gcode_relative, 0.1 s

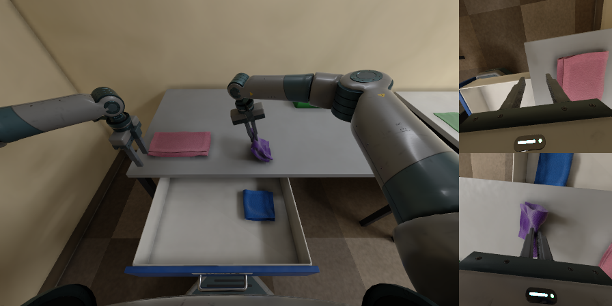R 685 -113 893, 0 -30 -95, 0 95 -30, 9. L 574 362 891, 0 0 -100, 100 0 0, 56. Base. Head 0 49. Camera 135 2 1424, 66 0 -75, 0 -100 0

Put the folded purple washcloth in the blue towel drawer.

T1 G91 G1 X-0.8 Y-5.9 Z8.8 A0.3 B0.1 C0.0 S4.0
